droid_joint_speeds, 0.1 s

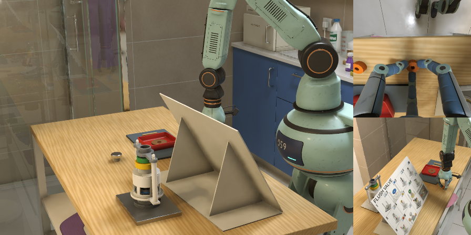R joints 31 34 134 18 7 -108, 283 -178 20, 0 0 -100, 51 86 0, 22, tips 0 -18 147, 18 10 146, -16 9 147. Torso joints 312. Base. Camera 1096 1405 695, -37 -88 -30, -92 40 -2

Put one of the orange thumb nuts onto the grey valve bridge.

[0.00, 0.00, 0.00, 0.00, 0.00, 0.00, 0.96, 0.000, 0.000, 0.000, 0.010, 0.004, 0.001, 0.000, 0.000, 0.000, 0.000, 0.000, 0.000, 0.00]
